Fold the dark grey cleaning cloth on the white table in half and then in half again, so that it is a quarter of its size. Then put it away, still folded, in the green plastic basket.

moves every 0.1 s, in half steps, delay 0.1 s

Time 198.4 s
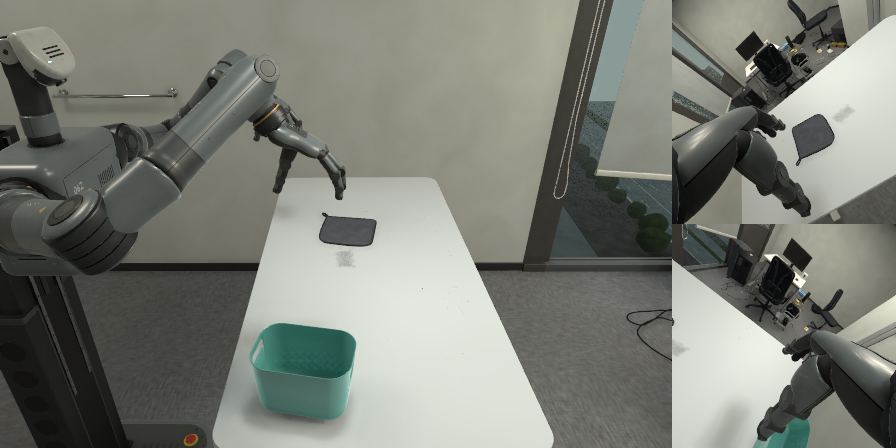C528 R485589458499600500600501499096t517487622i529606624m506607625r482607621e417573387 L457599576500600501400500501096t517513622i529394623m506393625r482393621e370609608

hold
Rt507504501i500503499m500501500
Rt537526501i501512494m500509498r500504499
Rt558556488i503527483m500525493r499513495
Rt551582468i504532476m500533487r497528485
Rt512589454i503524481m500530484r497530480
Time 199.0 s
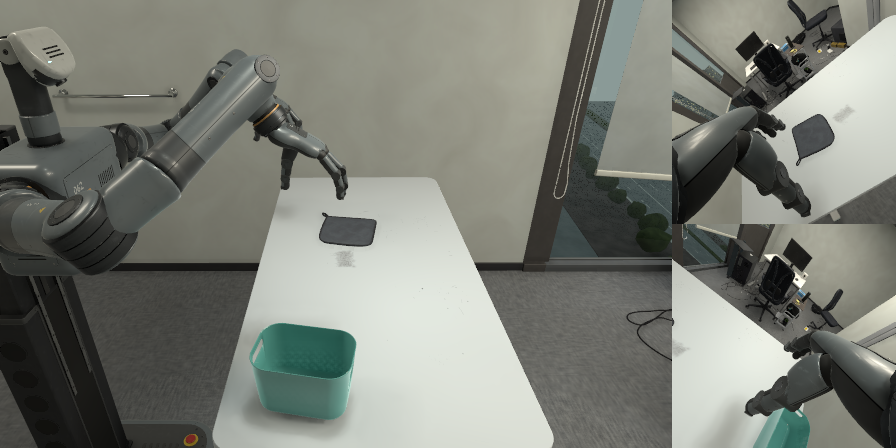C528 R485589458499600500600501499084t566522619i531622616m506624621r481615618e417573387 L457599576500600501400500501096t517513622i529394623m506393625r482393621e370609608

Rt484566462m500521484
Ri501506494m500512489r499511489
Ri500502498
Rt493504499 Lm500501500r500501500
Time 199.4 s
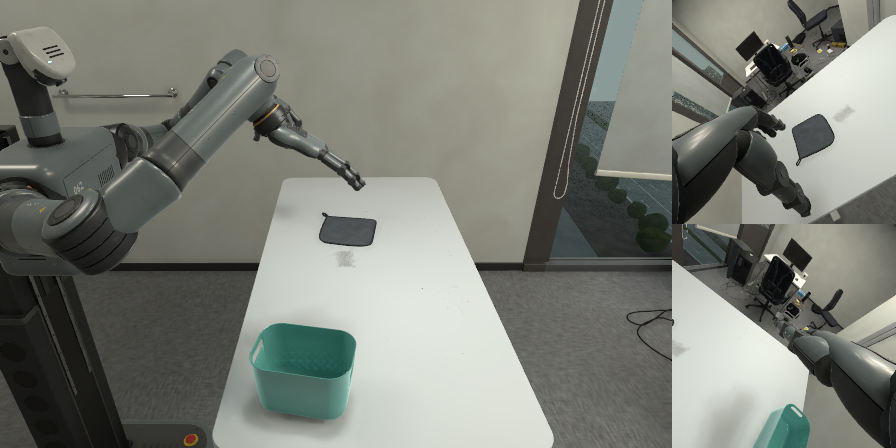C528 R485589458499600500600501499028t563601575i533639601m506651603r478642599e417573387 L457599576500600501400500501096t517513622i529394623m506393625r482393621e370609608

Ri500501499m500501499r500501499 L508516498500502500500t500495502i499506501m500506500r501506500
Rt499500500 L522540496500504500500t500489502i499511501m500512500r501512500
Rt499501500 L538566495500504500500i499511501m500512500r501512500
Ri500501499 L550584494499506498500t500489500i499512500m500512500r501512500
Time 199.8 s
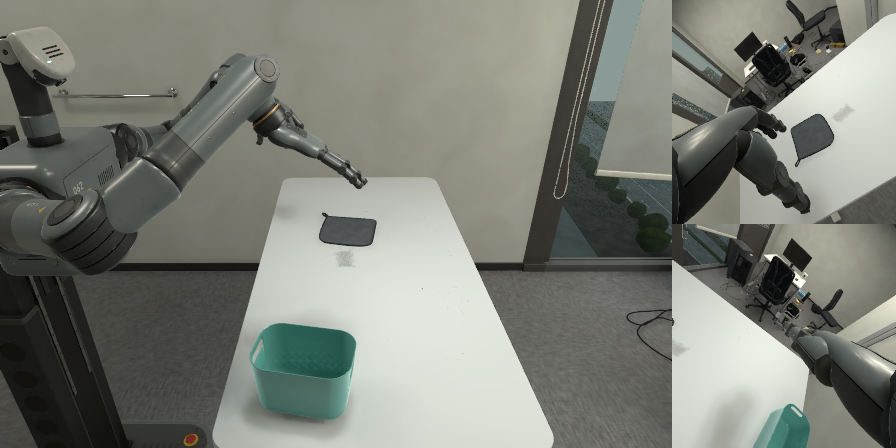C528 R485589458499600500600501499027t558603574i533640600m506653601r478644597e417573387 L460605576500600501400500503086t517505624i528403625m506402625r483402621e369611607

L554596492499508498500t500490500i499512500m500512500r501512500
Rt500500499i500501499 L556598491499508498500t500490500i499511500m500512500r501512500
Rt499500500 L556598491499510498500t500489500i499511500m500512500r501512500
Ri500501499 L556596491499510498500t500489500i500505500m500505500r500505500
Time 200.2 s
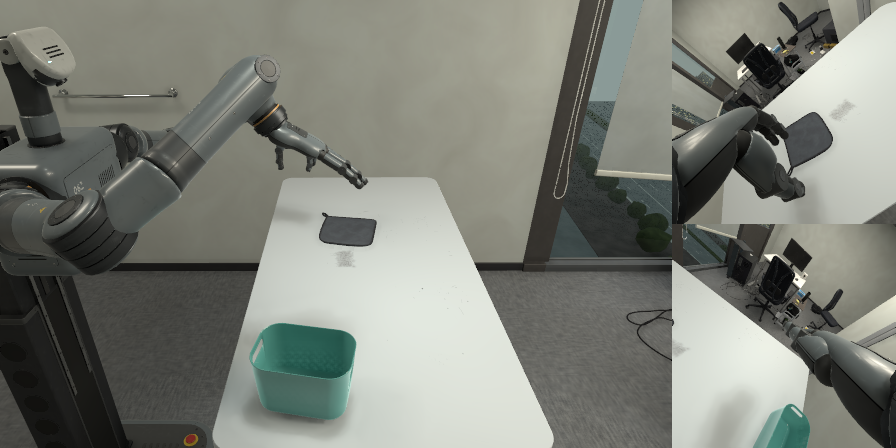C528 R485589458499600500600501499028t558603574i533641599m506653601r478644597e417573387 L472626574500600500400500509060t517493624i527417625m506416625r484417621e371617605

L556596491499508498500t500491500i500505500m500505500r500505500
Ri500501499 L558598492498508496500t500498500i500503500m500502500
L550586494500508496500t501489498i499510499m500506499
Ri500501499 L539568493501506497500t500501500i500501500m500501500
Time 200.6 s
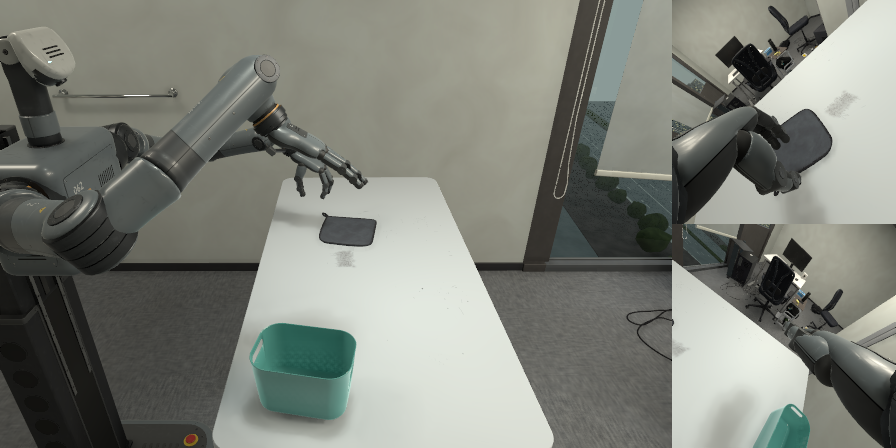C528 R485589458499600500600501499028t558603574i533642598m506653601r478644597e417573387 L484647573501600499401501516045t517484624i526423625m506422625r485423621e377624601

L524542495t500490498i500505499m500504499
Lt499503500i500496500m500499500
hold
hold
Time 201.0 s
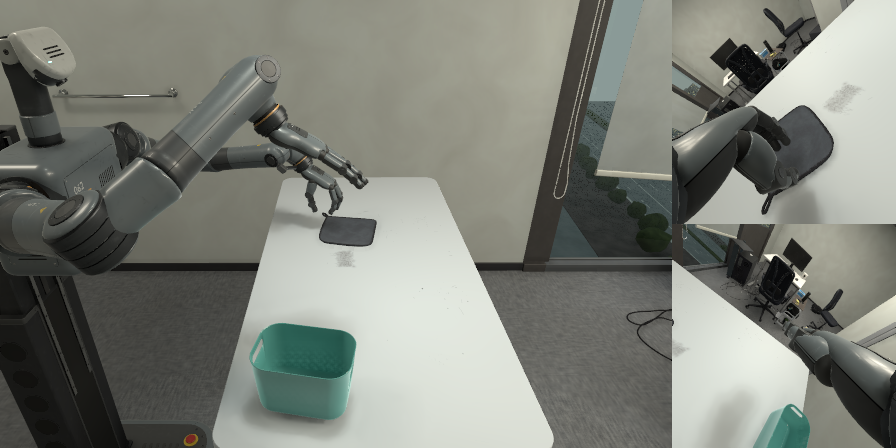C528 R485589458499600500600501499029t558603574i533643597m506653601r478644597e417573387 L489654572501600500402501518037t517479623i526426624m506425624r485423621e379626599

L500500500
hold
L500506500
L498528501
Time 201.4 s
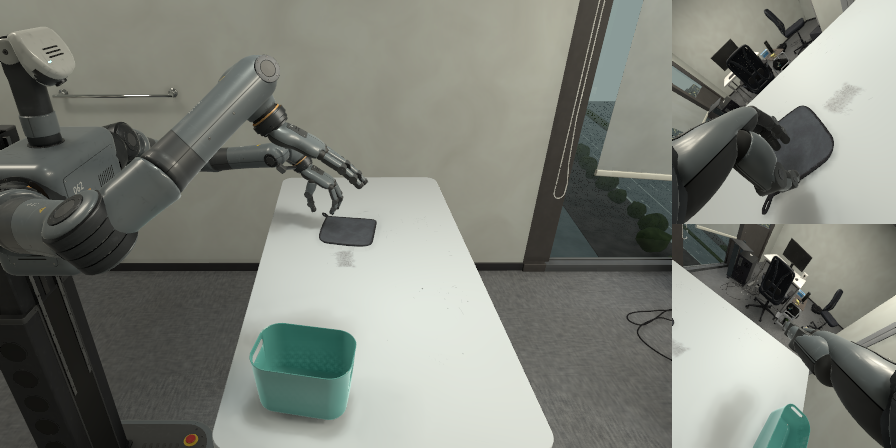C528 R485589458499600500600501499029t558603574i533643597m506653601r478644597e417573387 L489655572502600500402502517042t517482623i526424624m506424624r485423621e379626599

L498552501
L498568501
L498570501
L500552500
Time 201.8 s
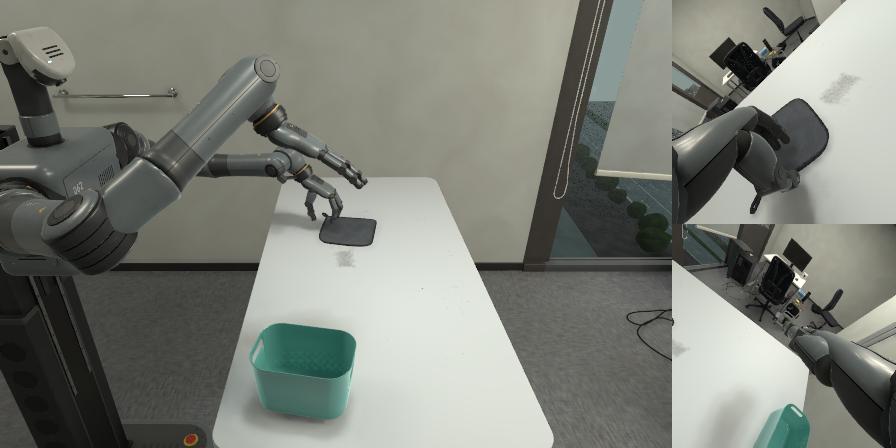C528 R485589458499600500600501499029t558603574i533643597m506653601r478644597e417573387 L489666572502600500402502517042t517482623i526424624m506424624r485423621e377631597

L499532498500502500500
L497516499
Lt500500501m500499501
Lt501501501
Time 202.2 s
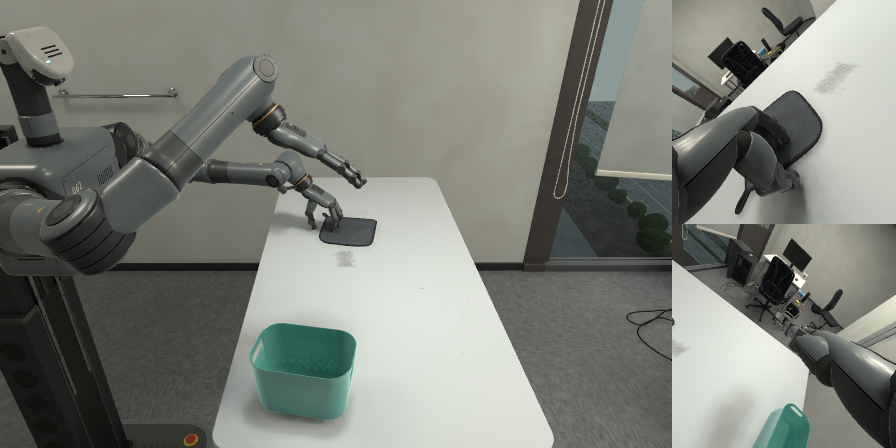C528 R484589458499600500600501499029t558603574i533643597m506653601r478644597e417573387 L489670572503600500402502518041t516482623i526424624m506424624r485423621e377631596

L498518501
L495516498499498503500t501502501i500500501
L484512490499494507500
L470508479501488511500
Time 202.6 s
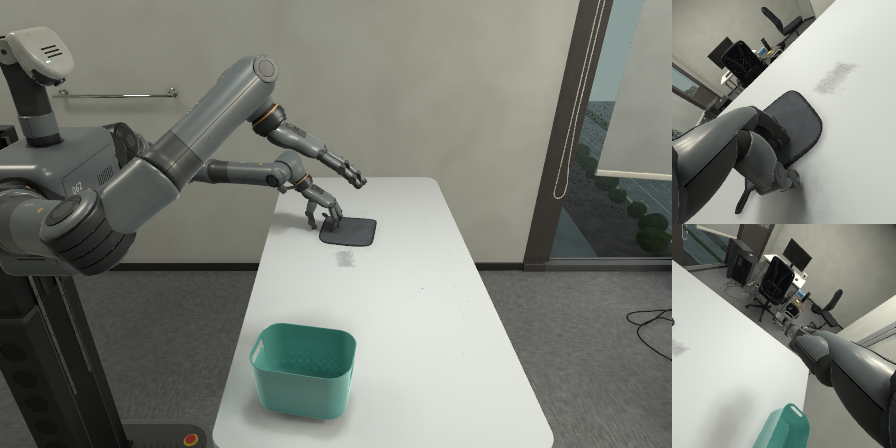C528 R484589458499600500600501499029t558603574i533643597m506653601r478644597e417573387 L488670572501600500401501517042t516482624i526423625m506424624r485423621e376632596

L452506470501482511500
L442508461501480506500t500499500
L438508459500478504500t500499499
L439508460499476503500
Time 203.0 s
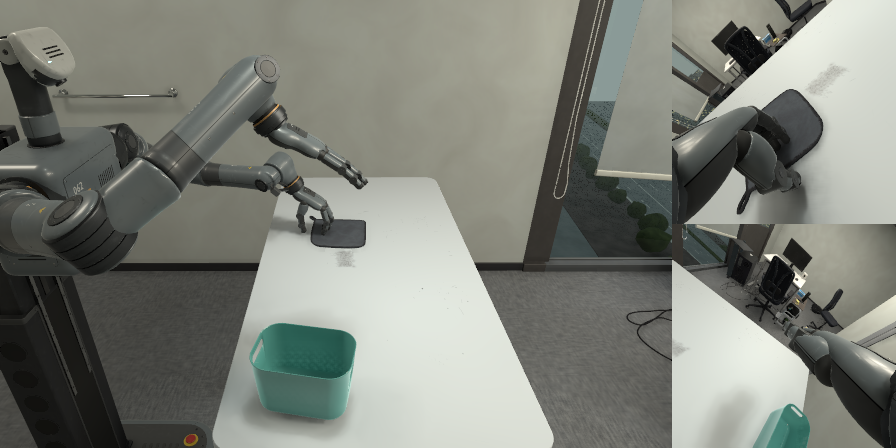C528 R485589458499600500600501499029t558603574i533643597m506653601r478644597e417573387 L478670565498600500400498504044t517484624i526423625m506423625r485423621e370634596

L439508460499476503500i500502499
L442508461501480502500
L450508466502484499500
L464506475502486495500
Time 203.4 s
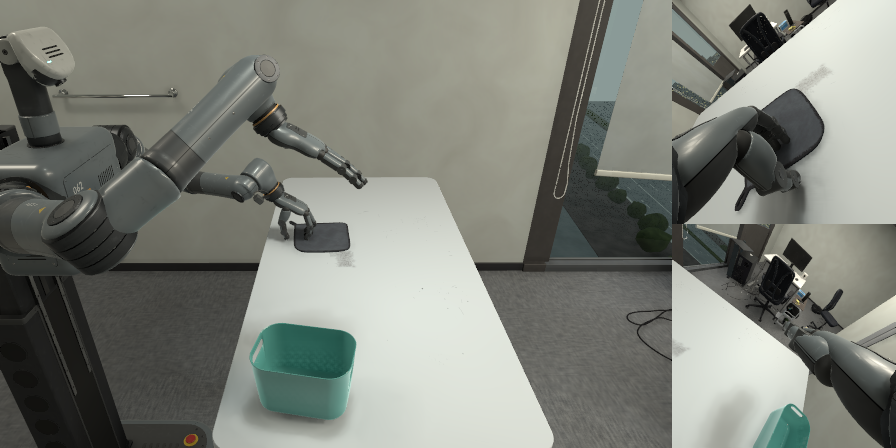C528 R485589458499600500600501499029t558603574i533643597m506653601r478644597e417573387 L466670556499600500401499488042t517483623i526425624m506423624r485423621e362639594

L481504487500492496500
L492504497
Li500499500
hold
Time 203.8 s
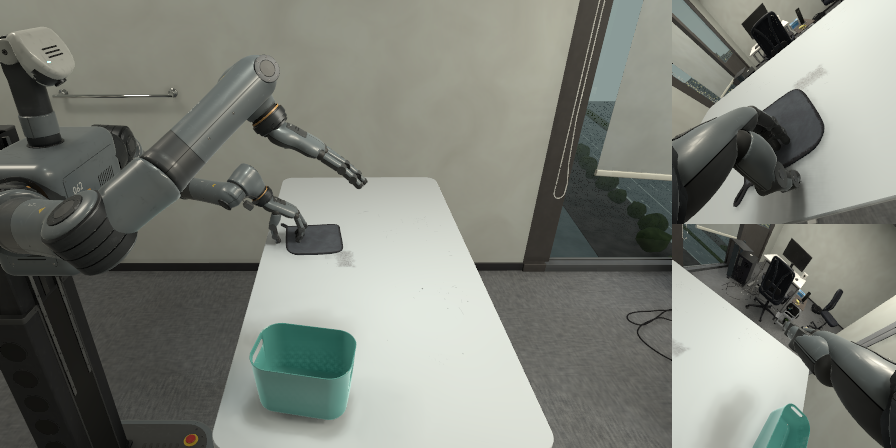C528 R485589458499600500600501499029t558603574i533643597m506653601r478644597e417573387 L463671554503600500401503483042t517483623i526424624m506423625r485423621e359640593

L500504500t500498500i500502500m500504500r500504500
L503504501t500496500i500504500m500505500r500505500
L503506501m500505500r500505500
L505506502t500496500i500504500m500505500r500505500
L505506502t500496500i500503500m500505500r500505500
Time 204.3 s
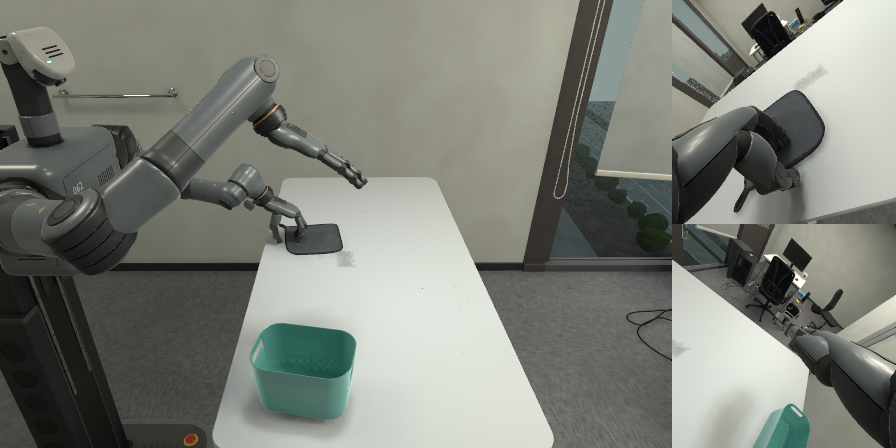C528 R485589458499600500600501499029t558603574i533643597m506653601r478644597e417573387 L463671554503600500401503483036t517481623i526428624m506428624r485428621e360640593

L507506501i500503500m500505500r500505500
L507506501t500496500i500503500m500505500r500505500
L507506501t500495500i500503500m500504500r500505500
L505506502i500503500m500504500r500505500
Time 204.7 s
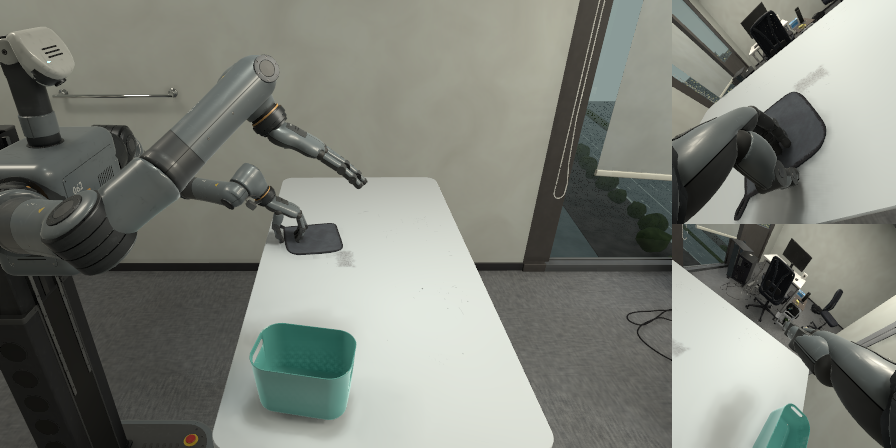C528 R485589458499600500600501499029t558603574i533643597m506653601r478644597e417573387 L465671554502600500401502483029t517479624i525433624m506434624r486435621e361640593

L506506504t500495500i500503501m500504501r500505500
L508506503t500494500m500504501r500505500
L508506503t500494500i500503500m500505500r500505500
L506506504t500494500i500505500m500505500r500505500
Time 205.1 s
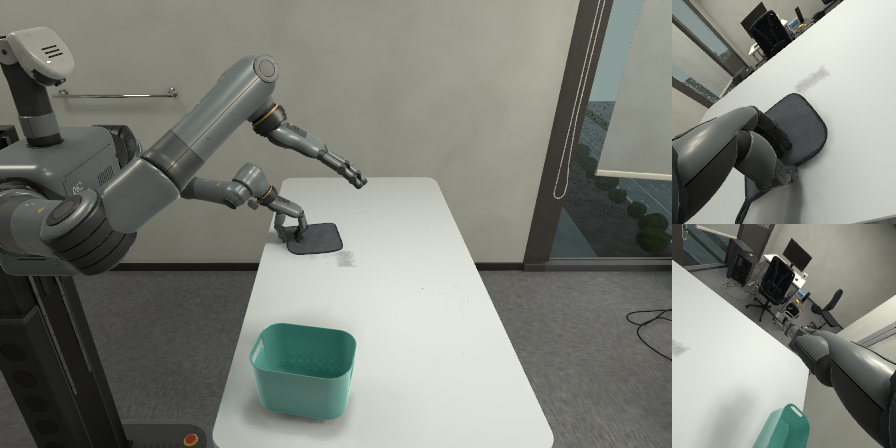C528 R485589458499600500600501499029t558603574i533643597m506653601r478644597e417573387 L466670554502600500401502483019t517474624i525437625m506440625r486441621e362640593

L505506502t500494500m500505500r500506500
L507506501t500493499i500504500m500505500r501506500
L508506503t500493500i500505500m500505500r501506500
L508506503t500494500m500505500r501506500
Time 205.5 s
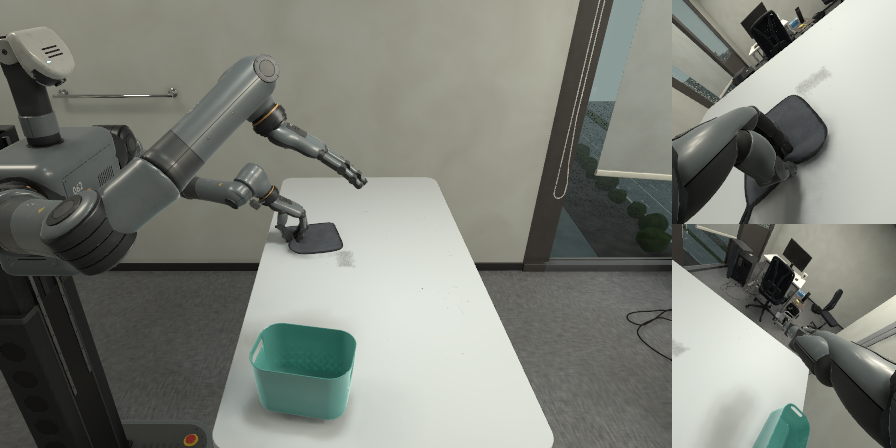C528 R485589458499600500600501499029t558603574i533643597m506653601r478644597e417573387 L467670555502600500401502483008t516468624i524442624m506446624r487448621e363640593

Lt500494500i500504500m500504500
L500502500499500503500t500492499i500505500m500505500
L502484499499500507500t501491499i499505500
L508466498497500512500t501496499i499506499m500501499
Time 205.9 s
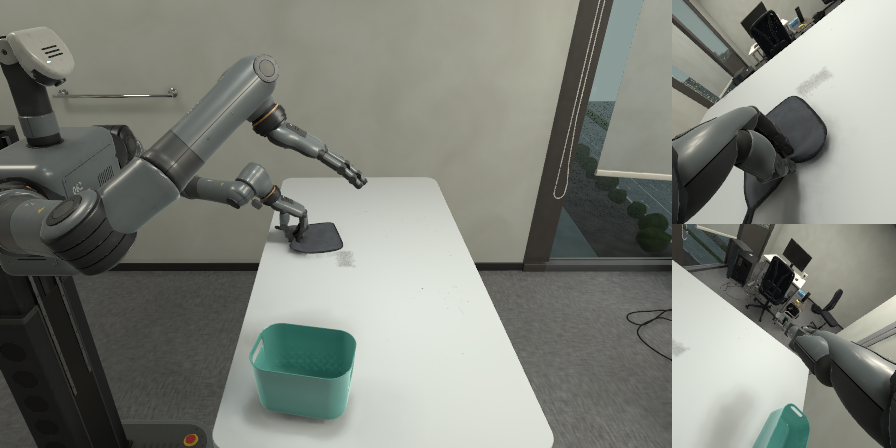C528 R485589458499600500600501499029t558603574i533643597m506653601r478644597e417573387 L468670555501600500401501483002t516466625i524446625m506449626r487452621e365640593

L515454499498504519500t501493498i500503499m500503498
L522454500497508526500t502480493i499510496m500507496
L536452501497510530500t504468487i499517493m500511495
L547456502497510530500t505461482i498521490m500513494
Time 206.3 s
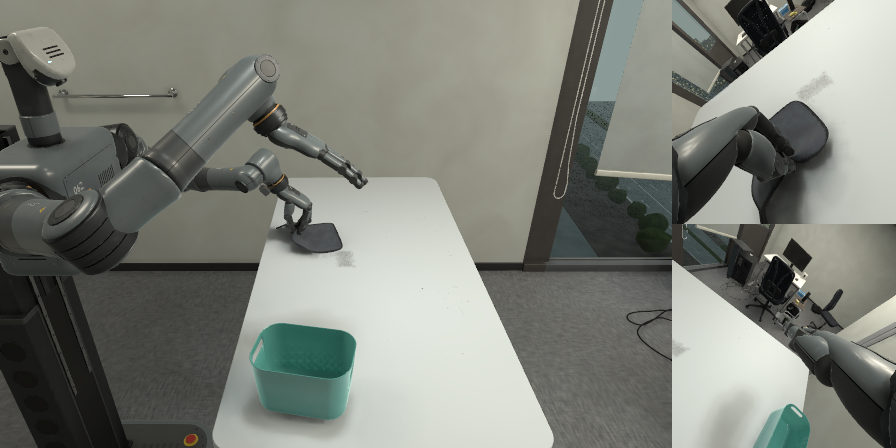C528 R485589458499600500600501499029t558603574i533643597m506653601r478644597e417573387 L471661555485599498402485487000t516465624i524448625m506449625r487453621e380635593

L559464503497510530500t505462482
L566474504498508532500m500513493
L572488503497504530500
L572504503497502526500
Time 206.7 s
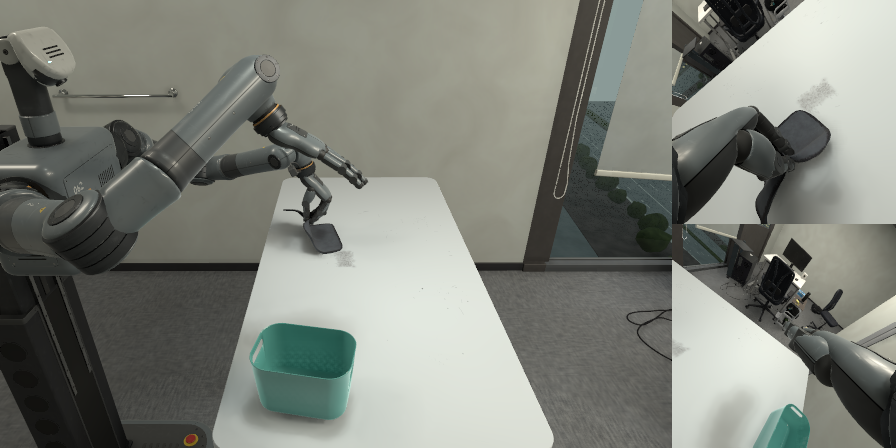C528 R485589458499600500600501499029t558603574i533643597m506653601r478644597e417573387 L484653556461592497408461494000t516464625i524448625m506449626r487453621e402626585

L565520502499500521500
L557532504501500515500
L544538503502500508500
L533538504
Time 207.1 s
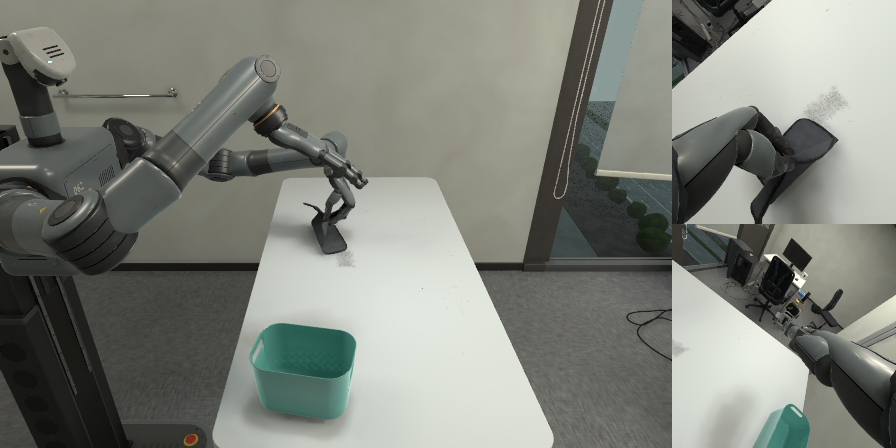C528 R485589458499600500600501499029t558603574i533643597m506653601r478644597e417573387 L497658556447585496416447495000t516464625i524448625m506449626r487453621e416620573

L521536503
L514528502
L506516499
hold
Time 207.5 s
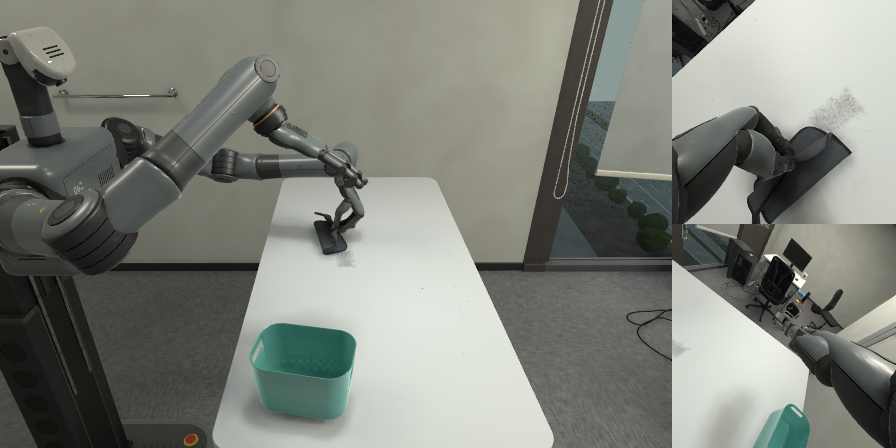C528 R485589458499600500600501499029t558603574i533643597m506653601r478644597e417573387 L501664557447585496416447494000t516464625i524448625m506449626r487453621e418620570

hold
hold
hold
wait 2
L499500507500488500500
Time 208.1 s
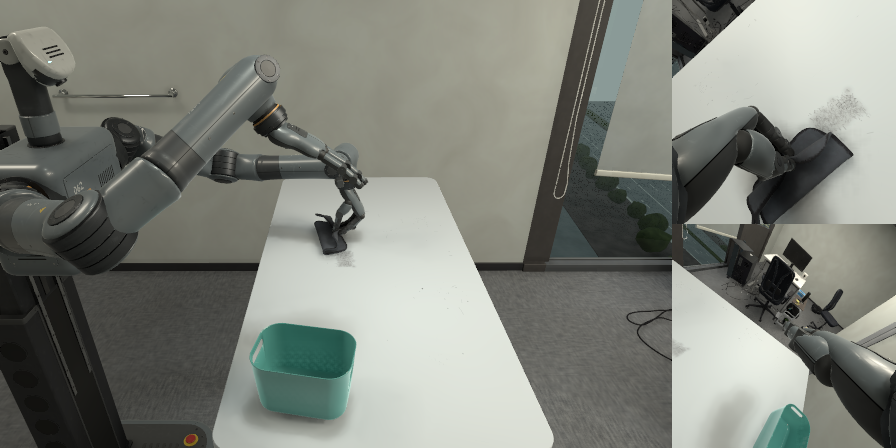C528 R485589458499600500600501499029t558603574i533643597m506653601r478644597e417573387 L501665557447585496415447494000t516464625i524448625m506449626r487453621e417620570

L500500513500474500500
L498500514500472500500
L496500511500476500500
L498500505501486502500
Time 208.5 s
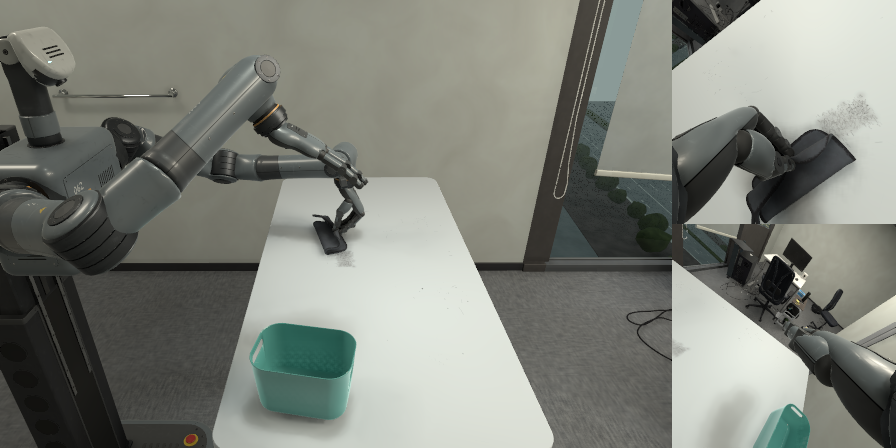C528 R485589458499600500600501499029t558603574i533643597m506653601r478644597e417573387 L501665559449585487417447480000t516464625i524448625m506449626r487453621e416621571

L501500502
L502500499500500500500
hold
hold
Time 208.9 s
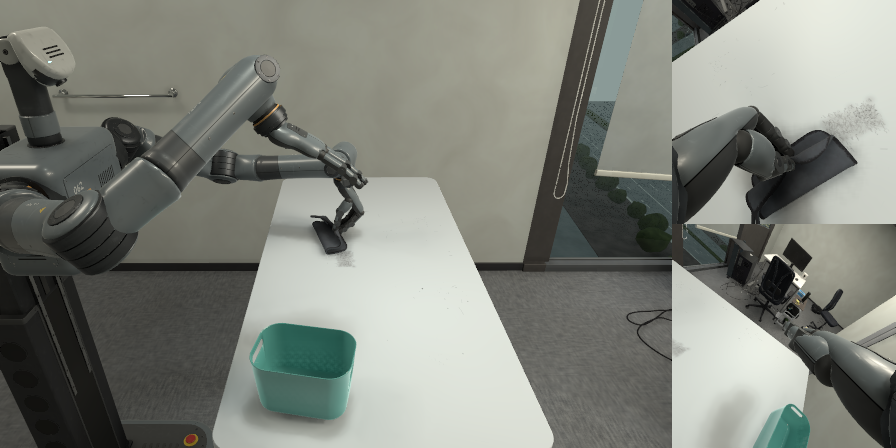C528 R485589458499600500600501499029t558603574i533643597m506653601r478644597e417573387 L501665559449585485418447477000t516464624i524448625m506449626r487453621e416621571

hold
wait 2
R496512511500496500500
R493526523499494498500 Lt504475489i499510495m500504496r499493501
R491538533496490497500 Lt501500498i501490500m500487499r498481501
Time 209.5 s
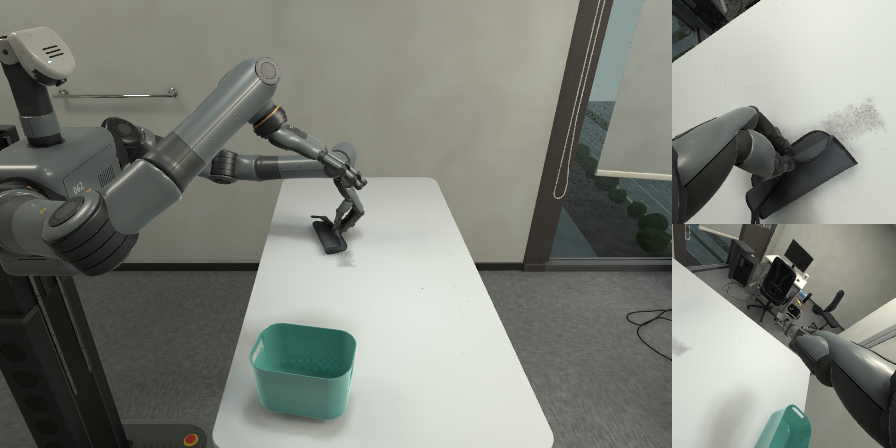C528 R484592461500600500600500501029t558603574i533643597m506653601r478644597e417574388 L501665559449585485418447477000t516464624i524448625m506449626r487451622e416621571

R490548540496488497500 Lt501518500i502478500m500474501r498475500
R489550543498488496500 Lt500522500i502479500m500478500r498482500
R489550541498486496500 Lt500519500i502483499m500485499r499492499
R487550542498486496500 Lt500508499i501493499m500495498r499494499
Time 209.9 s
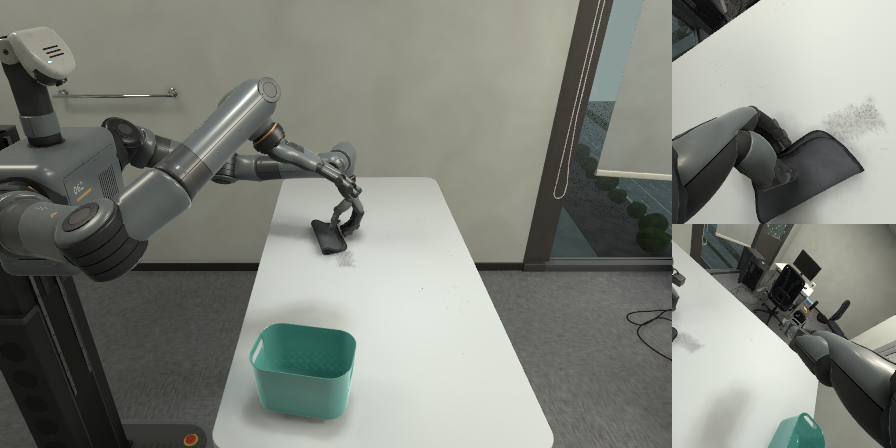C528 R482602470502600498599498511029t558603574i533643597m506653601r478644597e419578389 L501665559449585485418447477040t517482624i526426625m506425625r485428622e416621571

R489550541498488496500 Lt500501500i500498500m500499500
R489548541499488498500 L504498500499500498500
R489550541497488499500 L507498501500500496500
R489550543496486497500 L509496500502500495500
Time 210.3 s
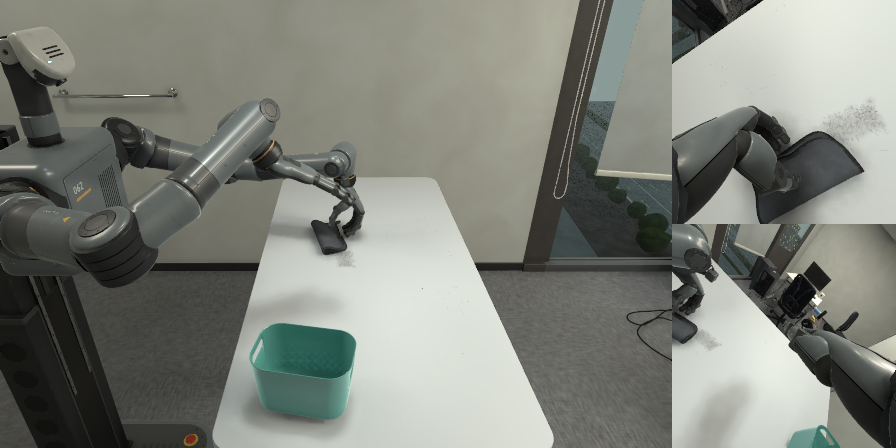C528 R479613478504600497598497520029t558603574i533643597m506653601r478644597e422582393 L502664559450586485418448477043t517483624i526424625m506424625r485424621e416621571

R489550543498486496500 L513494500502500495500
R489548541500488496500 L518480500503500488500
R488550539498488496500 L515466499507500477500
R487550542498488496500 L501452502509502467500e463512547
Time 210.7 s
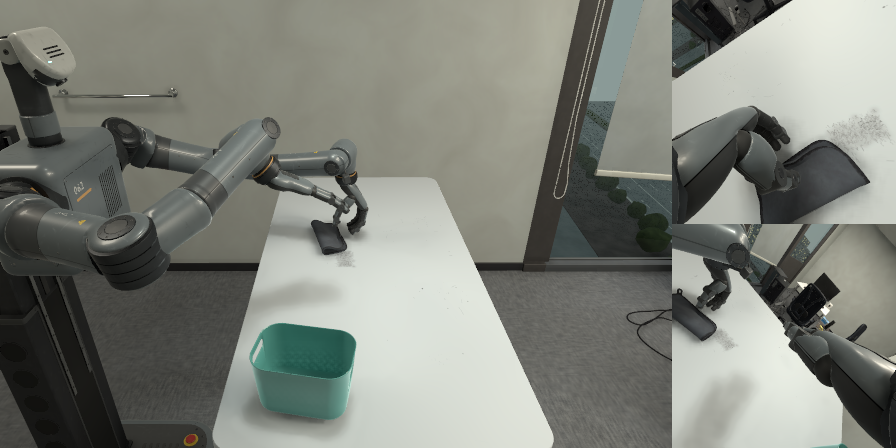C528 R477624487507600496595494530029t558603574i533643597m506653601r478644597e424586397 L506660559459591488413458475042t517483624i526424625m506424625r485424621e415621573

R487548542498488496500 L487446502509508463500
R487546542500488496500 L478462510505528469500
R487550542500486496500e508528521 L477482517502548477500
R489552541498486496500e508530527 L478496519500558482500
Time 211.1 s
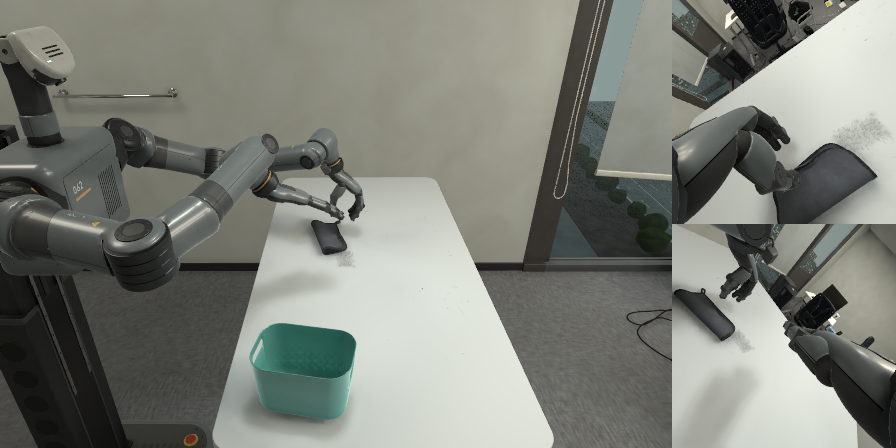C528 R474635497511599496592492539029t558603574i533643597m506653601r478644597e426591402 L503652562481598498402481493042t517483624i526424625m506424625r485424621e404624584

R490550540498488496500 L479500521498562486500
R490548540500488496500 L480500523496562487500
R489550541500488496500 L479498526496560487500
R489550541498488496500 L478498524494560487500
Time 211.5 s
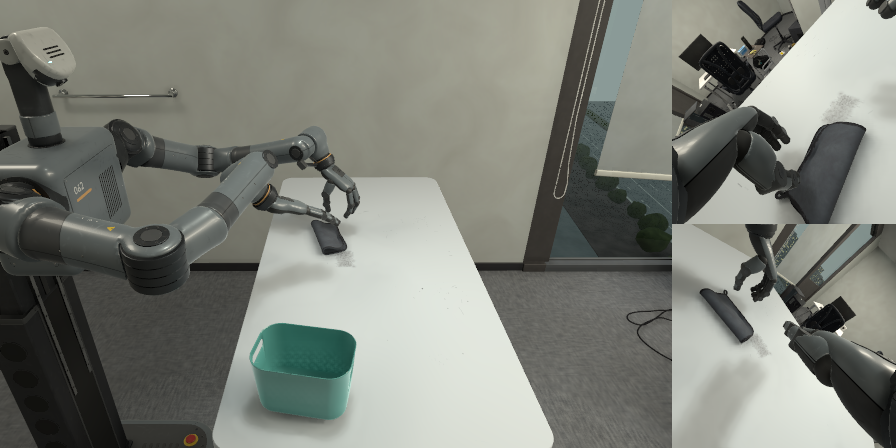C528 R472646506514599496587490548029t558603574i533643597m506653601r478644597e428597408 L499652567492600503408492539042t517483624i526424625m506424625r485424621e396624592

R489550541498488496500 L478500524492560488500
R489550541500486496500 L479502526490562489500
R490550540500486496500 L482502527490562489500
R489550538500488496500 L483500524489560492500
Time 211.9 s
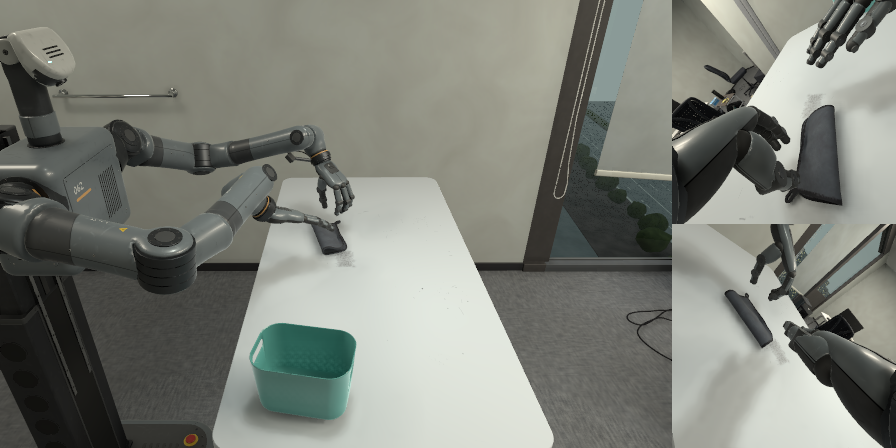C528 R470657515517598496582488557029t558603574i533643597m506653601r478644597e429601414 L495653572502600498435503576042t517483624i526424625m506424625r485424621e393622594

R488548539501488497500e499530529 L482500522489558492500
R490540534501490497500e498526523 L484500519490550494500
R492528524501492497500e498518519 L489500514492538497500
R497514512 L494500510496520500500
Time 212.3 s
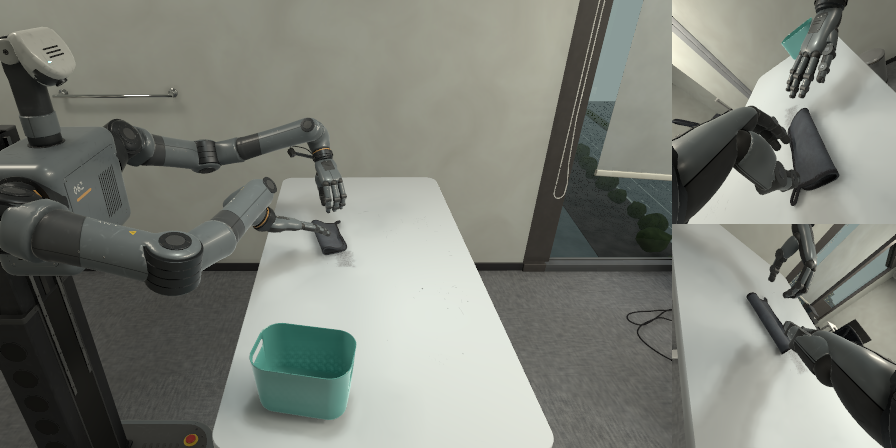C528 R468666522519598498577486563029t558603574i533643597m506653601r478644597e429607420 L492653576504599489468512594042t517483624i526424625m506424625r485424621e399620591

R499504503 L497500504500506500500
hold
hold
hold
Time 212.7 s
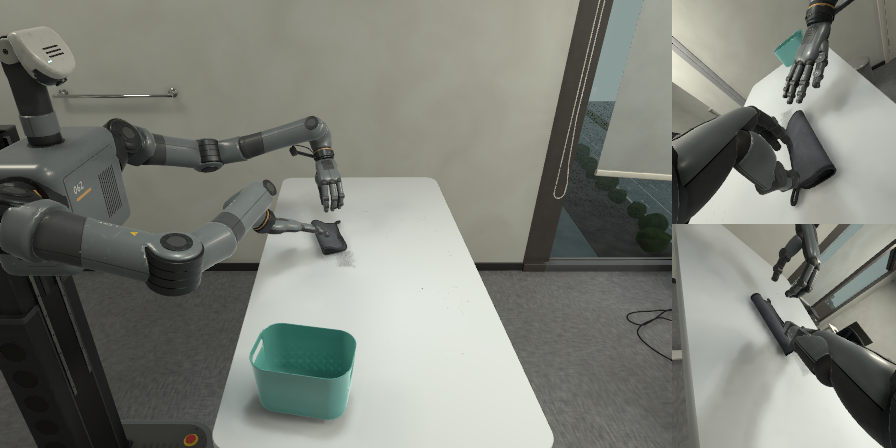C528 R468666523519598498577486563029t558603574i533643597m506653601r478644597e429607420 L491653576504599489470512595042t517483624i526424625m506424625r485424621e400619591

hold
R511512513500502500500 L497518499500502500500
R519524526500504500500 L496536500500506500500
R524532533500506500500 L494548501501506502500
R527536534499506498500 L495552503501506502500
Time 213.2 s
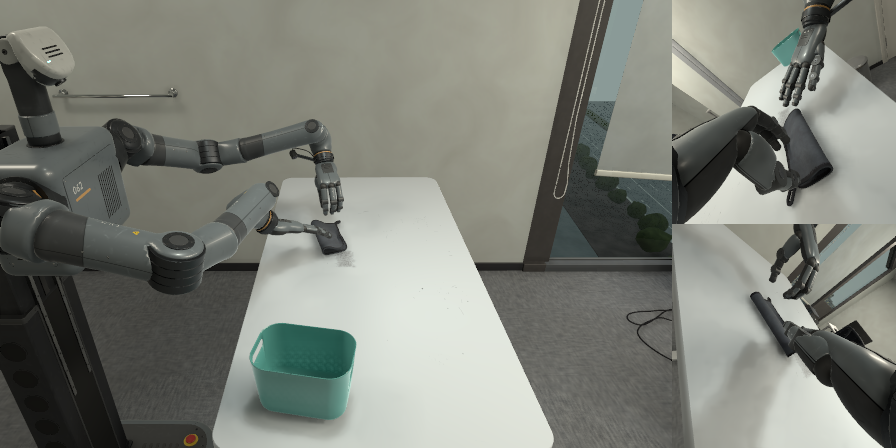C528 R470670526519598498578486561029t558603574i533643597m506653601r478644597e429609427 L491658576503599489473512596042t517483624i526424625m506424625r485424621e400621590

R518544524500504500500 L496554502
R508548512 L497550499500502500500
R504540503 L497536499
R500526500 L499522498
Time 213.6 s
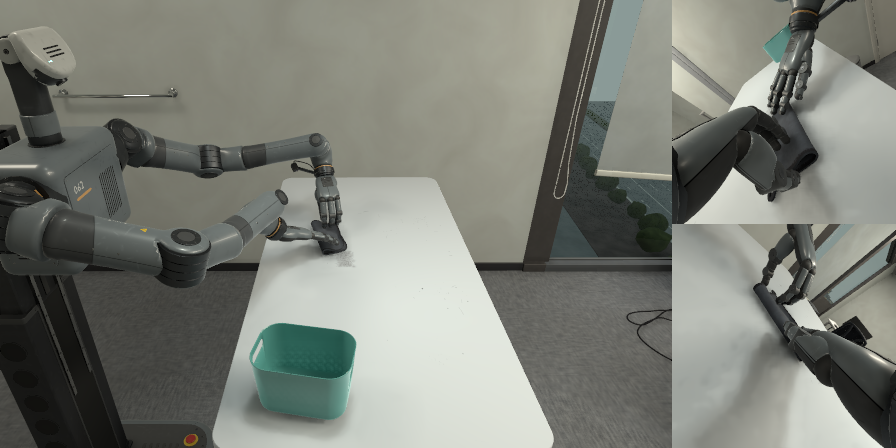C528 R474680531519598497580487559029t558603574i533643597m506653601r478644597e427613433 L490669577502599489475511596042t517483624i526424625m506424625r485424621e400624588

R499512498 L499514498
Ri500499500
Ri500499500 Lt501500500
Ri500499500
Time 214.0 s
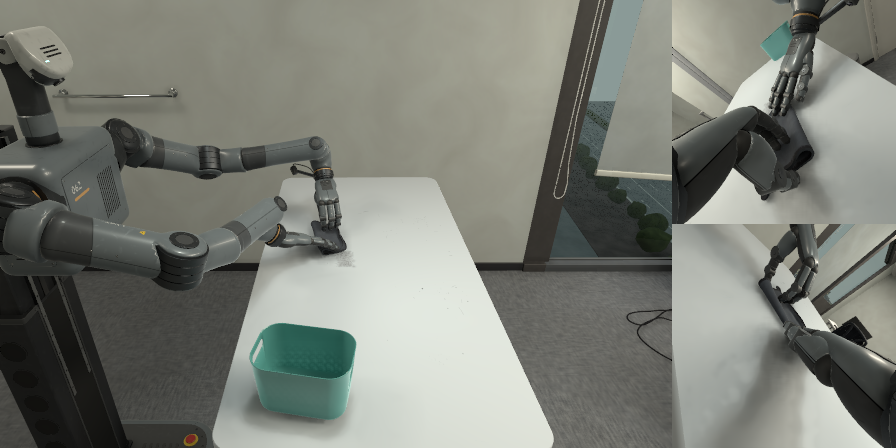C528 R474681531520598498579486559029t558603574i533643596m506653601r478644597e427613433 L490669576503599490475510596042t516483624i526424625m506424625r485424621e400624588

Rm500499501 Lt501496500i500503500m500504500r500503500
R503506501i500499499 L501512497t500495500i499506500m500506500r500505500
Ri500499498 L502512495m500506500
L503512492i499506500m500506500r500505500
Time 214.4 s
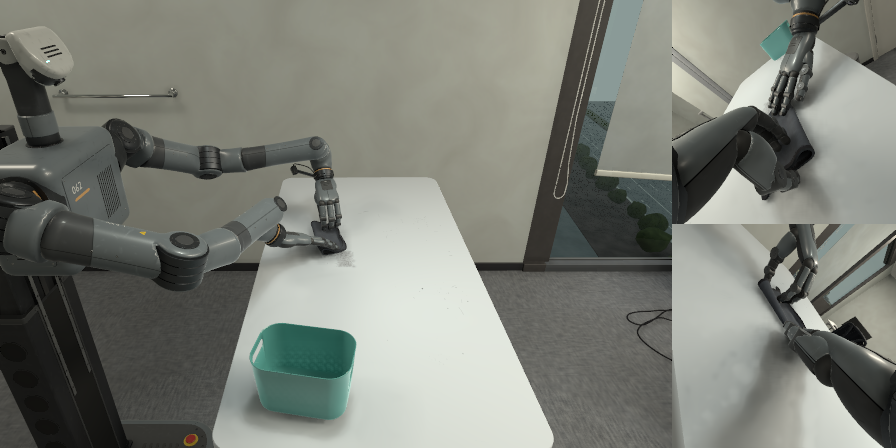C528 R474681531520598498579485559029t558603574i533643597m506653601r478644597e427614433 L490669576503600490475510596038t516482624i526428625m506428625r485427621e400624588

R504506498i500500497 L505512491t501495500i499506500m500506500r500505500
Ri500499499 L504512489496500500500i499506500m500506500r500505500
Ri500501498 L502512490t501494500i499506500m500506500r500505500
R503504501i500502499 L503512492496500500500t501493500i499506500m500506500r500505500
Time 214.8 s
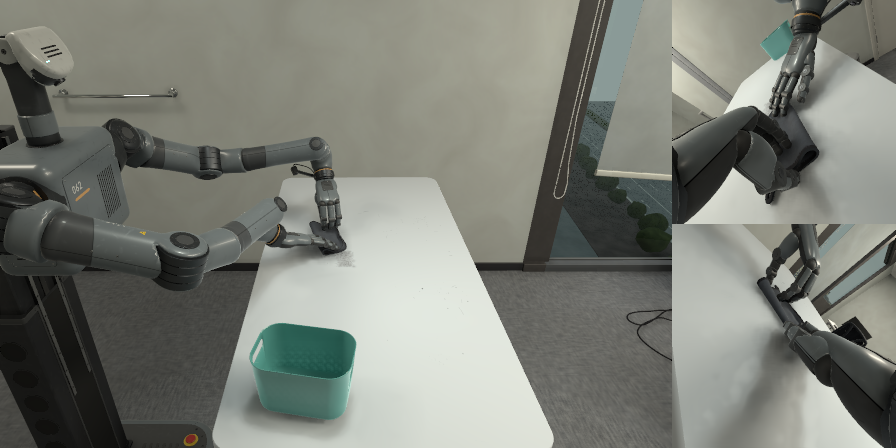C528 R474682531520598498579485559029t558603574i533643593m506654600r478644597e427614433 L490669575503599490475510596030t516482624i525435625m506435625r486433621e400624587

Ri500502499m500498502 L503512492i499507500m500506500r500505500
Rm500498503 L502512490493500499500t501492500i499507500m500506500r500505500
Ri500499503 L502512490t500492499i499507499m500506499r500505500
R503502501498500501500m500497504 L502512490t500491499i499507499m500506499r500505500
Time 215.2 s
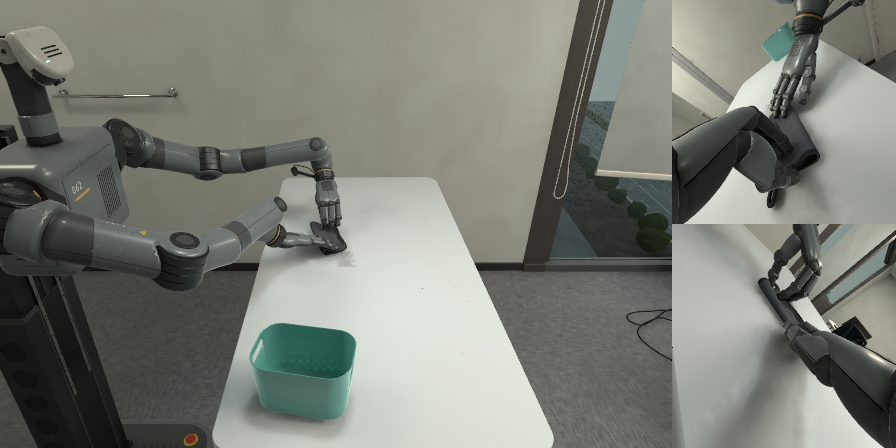C528 R474682531520598498579485559030t558603574i534645592m506654600r478644597e427614433 L490669574503599488475512596020t516479624i524443625m506442625r486439621e400625587

Ri500498504 L503512492494500501500t500491500i499506500m500506500r500505500
Ri500498503 L503512492493500499500t501493500i500505500m500505500r500505500
Ri500498503 L504512489493500499500t501493500i500505499m500505500r500505500
R502504499i500497503m500497504 L502512490t501492500m500505500r500505500
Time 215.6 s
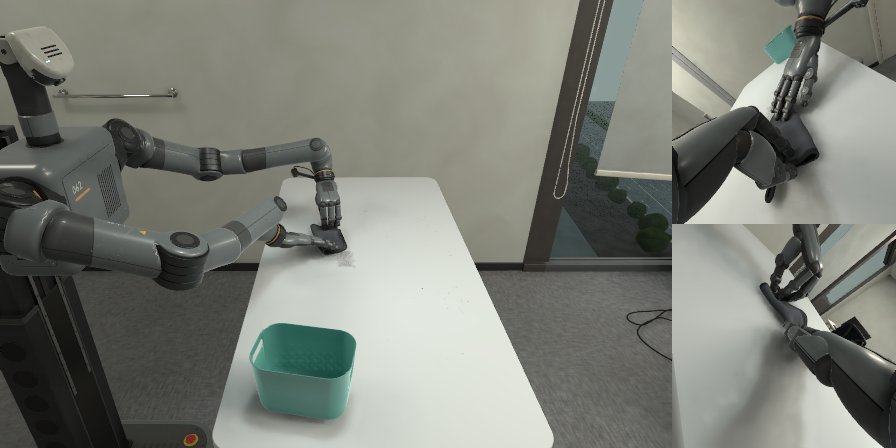C528 R474682531520598497579485559030t558603574i534644595m506654601r478644597e427613433 L491669573504599486475515596006t516472624i524449625m506449625r487445621e401625587

Ri500498502 L503512492494500501500t500492499r500505500
Lt500492499r500505500
Ri500498502m500497503 Lt500495499i500499500m500502499
Rm500497502 L501512497t502484495i499507497m500505497
